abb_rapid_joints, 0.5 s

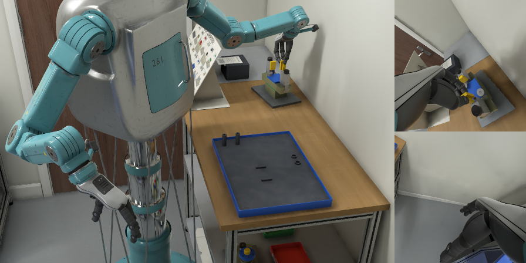R joints -22 29 46 124 53 -83 -15, 287 -482 1093, 0 0 -100, 100 0 0, 96, tips 15 -12 123, 21 106 124, 4 106 125. L joints 12 43 38 63 -5 -107 93, 208 717 1036, 8 -11 -99, 84 -53 13, 5, tips 15 -36 125, 24 -55 126, 6 -57 125. Torso joints 514. Base. Camera 910 -1150 1888, -44 73 -52, 86 51 -1
T_ROB_R: MoveAbsJ [-22.3,28.8,45.9,123.5,52.8,-82.9,-15.1], vmax, fine, tool0;
T_ROB_R: g_MoveTo 96.0;
T_ROB_R: Set_thumb [15.0,-12.0,123.1];
T_ROB_R: Set_index [21.2,105.6,124.3];
T_ROB_R: Set_middle [4.0,106.3,125.3];
T_ROB_L: MoveAbsJ [12.0,43.4,38.4,63.5,-5.4,-107.3,92.5], vmax, fine, tool0;
T_ROB_L: g_MoveTo 5.2;
T_ROB_L: Set_thumb [15.4,-35.6,124.7];
T_ROB_L: Set_index [24.3,-54.7,125.6];
T_ROB_L: Set_middle [6.4,-56.9,125.0];
Set_torso [514.1];
Set_base [0.0,0.0,0.0];

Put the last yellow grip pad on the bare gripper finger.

T_ROB_R: MoveAbsJ [-22.2,28.8,45.8,123.6,52.7,-83.0,-15.0], vmax, fine, tool0;
T_ROB_L: MoveAbsJ [12.2,43.2,38.3,62.5,-5.5,-106.3,92.7], vmax, fine, tool0;
T_ROB_L: g_MoveTo 0.0;
T_ROB_L: Set_thumb [18.0,-48.6,120.7];
T_ROB_L: Set_index [23.1,-50.4,124.2];
T_ROB_L: Set_middle [5.8,-52.5,123.3];
